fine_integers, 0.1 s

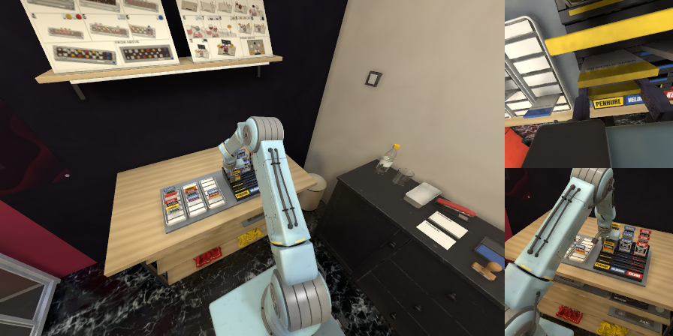R 671 -53 104, 17 0 -98, 0 -100 0, 57. Base. Camera 15 146 739, 67 -35 -65, -46 -89 0
67086,-5335,10393,31272,40,2749,5736,0,0,0

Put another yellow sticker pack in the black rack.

67134,-5248,10393,31292,41,2733,7200,1,16,0
